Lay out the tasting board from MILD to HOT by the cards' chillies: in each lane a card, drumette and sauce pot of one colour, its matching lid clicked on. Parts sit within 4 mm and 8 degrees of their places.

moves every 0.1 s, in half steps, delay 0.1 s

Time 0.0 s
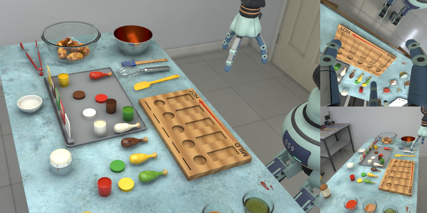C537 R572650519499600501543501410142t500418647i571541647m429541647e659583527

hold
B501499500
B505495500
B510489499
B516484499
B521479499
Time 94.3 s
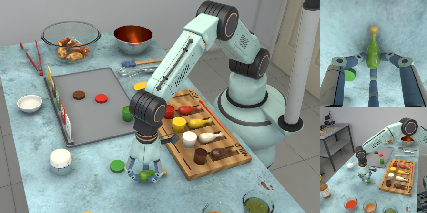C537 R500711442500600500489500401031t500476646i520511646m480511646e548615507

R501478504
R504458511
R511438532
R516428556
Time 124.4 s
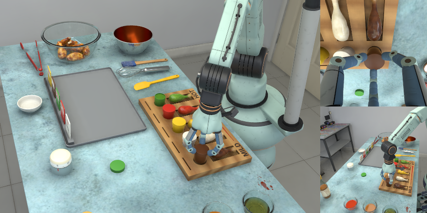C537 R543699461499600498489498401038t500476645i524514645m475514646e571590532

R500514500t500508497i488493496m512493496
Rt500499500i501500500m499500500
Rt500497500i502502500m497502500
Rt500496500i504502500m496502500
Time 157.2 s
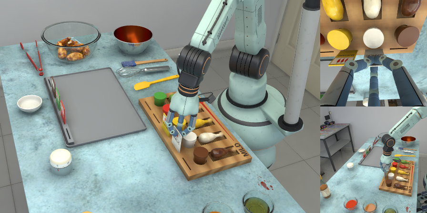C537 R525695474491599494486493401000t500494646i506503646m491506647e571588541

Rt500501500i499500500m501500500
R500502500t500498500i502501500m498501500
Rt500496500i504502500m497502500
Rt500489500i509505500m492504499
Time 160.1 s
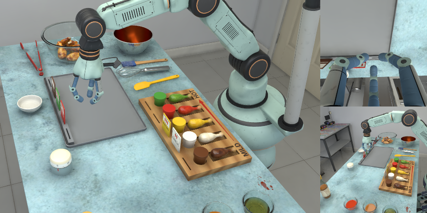C537 R449683498492600496487495401026t500479647i518511646m481511647e534610534

R421498523
R446498515
R472498507
R492500501500500500500
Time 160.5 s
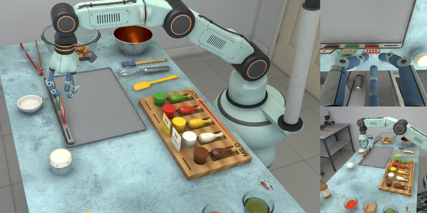C537 R431683504492600496488495401026t500479647i518511646m481511647e519628534

hold
hold
R500514500
R500530500
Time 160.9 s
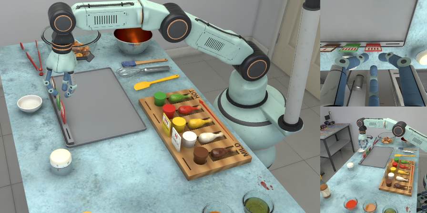C537 R430683504492600496488495401026t500479647i518511646m481511647e517630534

R497540499
R496544500501498502500
R497542499
R497534499500500500500t500506500i496498500m504497500
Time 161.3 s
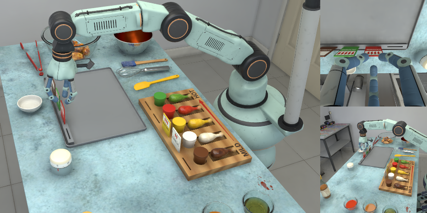C537 R430691504492600496489496401026t500479647i518511646m481511647e518630534

R498530501
R498526501t500506500i496498500m504497500
R500514500t500506500i496497500m505498500
Rt500506500i496497500m505498500
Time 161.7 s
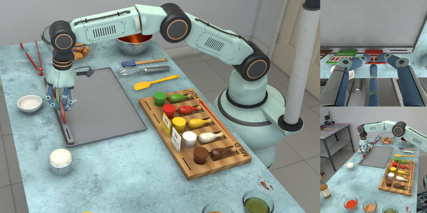C537 R429698504492600497489496401017t500485647i515509647m485508647e517631534

Rt500506500i496497500m505498500
Rt500506500i495498500m505497500
Rt500506500i495498500m505497500
Rt500501499i495498500m500499499
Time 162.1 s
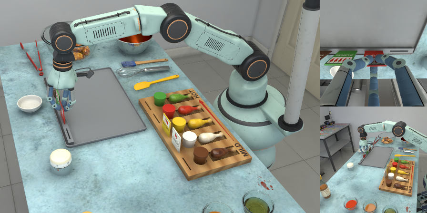C537 R429698504492600496489496401007t500491647i511506647m489507647e517631534

Ri495497500
Rt500504498i498499499m504497498
Rt500509497i494496496m511494496
Rt500514494i488493491m517491491
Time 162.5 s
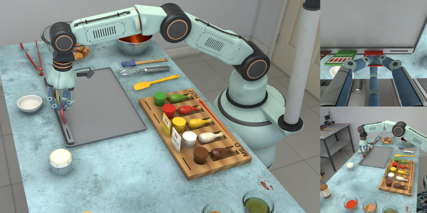C537 R429698504492600496489496401004t500492647i507504647m489506647e517631534

R500496500t500516492i484491489m519488488
R502478499i484491489
R508456499t500514492
R536442503
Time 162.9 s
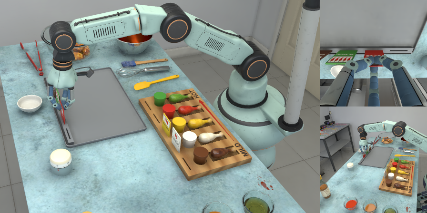C537 R429697504492600496489496401000t500495647i506504646m491506647e517630534

R567440506501500497500
R591450507
R602466507501500497500
R606480508500500496500
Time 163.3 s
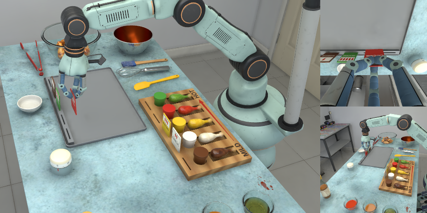C537 R442685505492600497489496401000t500495647i506504646m491506647e529614536

R606486508502502495500
R607490509
R609494509500500496500
R611496508500500496500
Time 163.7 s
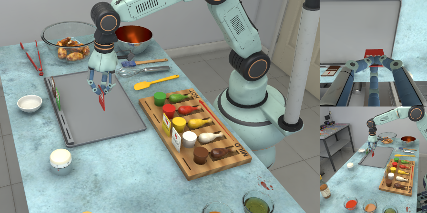C537 R465681506494600498488497401000t500495647i506504646m491506647e548598540

R606498508502500495500
R606502508502500495500
R604508508
R604520508500502496500
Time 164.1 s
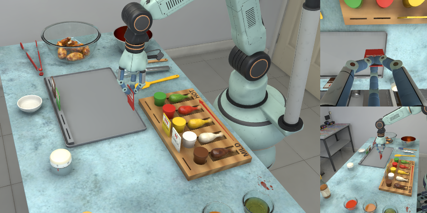C537 R489680508496600498488498401000t500495647i506504646m491506647e565588546

R595532506502500495500
R562538504
R529536502
R509524501
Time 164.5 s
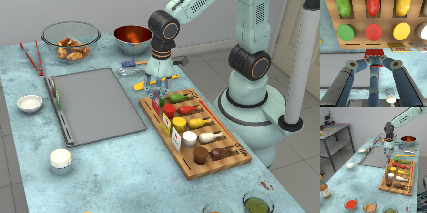C537 R508686509497600499488499401000t500495647i506504646m491506647e576585551

R503508501
hold
Rt500513492m518487487
hold
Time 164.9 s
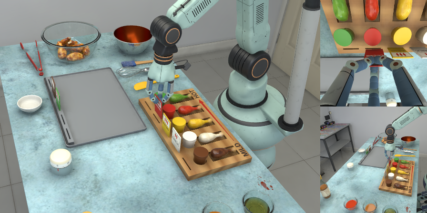C537 R510689509498600499488499401000t500495647i506504646m491506647e576585551

R499502503497502503500
R500504504497502508500
R502504506495500510500
R502504506497500510500
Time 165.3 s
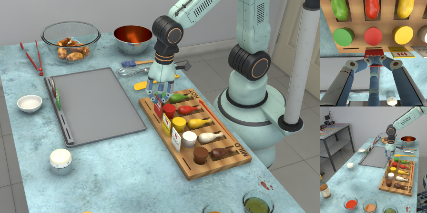C537 R509690510494600497487496401000t500495647i506504646m491506647e577585552

hold
hold
R500500500498500501500
hold
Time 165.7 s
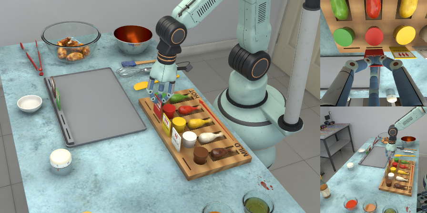C537 R510690510491600496487495401000t500495647i506504646m491506647e579584553

R500500500500500500500
hold
R499510498t500513493m517486488
R502518499500502500500
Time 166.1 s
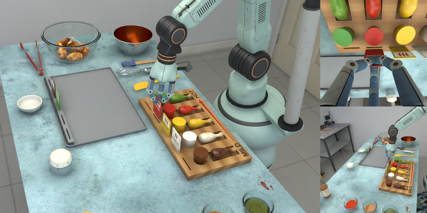C537 R509691510491599496487495401000t500495647i506504646m491506647e579584553

R500520500
R500516500
R500510500
hold
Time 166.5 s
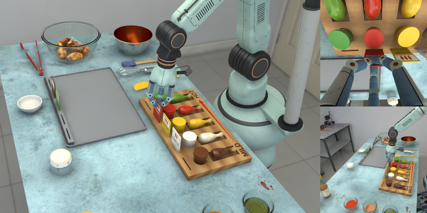C537 R510695510491600496486495401000t500495647i506504646m491506647e578584552

hold
hold
R500506500
R498514501t500510494i489493492m513490491
Rt500503499i496498498m505496498
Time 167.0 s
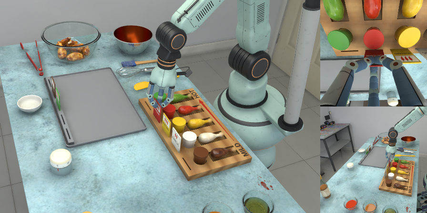C537 R510696510491599496486495401000t500495647i506504646m491506647e577585552

Rt500499500i501501500m499500500
Rt500497500i503502500m497502500
Rt500495499i504503499m496502499
Rt500486499i508505500m491505499
